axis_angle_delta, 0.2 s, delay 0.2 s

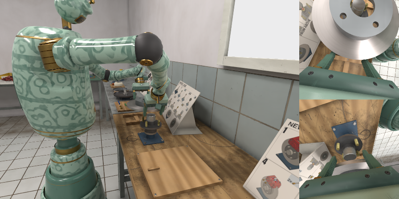R 449 -80 157, -1 47 -89, -100 -1 0, 80. L 447 161 155, 0 -45 -89, -100 -1 1, 81. Base. Camera 190 -911 479, 27 92 -27, 96 -27 2

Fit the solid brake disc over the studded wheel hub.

right position: 0.2 -6.1 -0.7; rotation: 0.99 -0.12 -0.05 1.5; gripper: 7.9
left position: 0.4 -8.3 -0.6; rotation: -0.98 -0.17 -0.13 2.6; gripper: 8.0
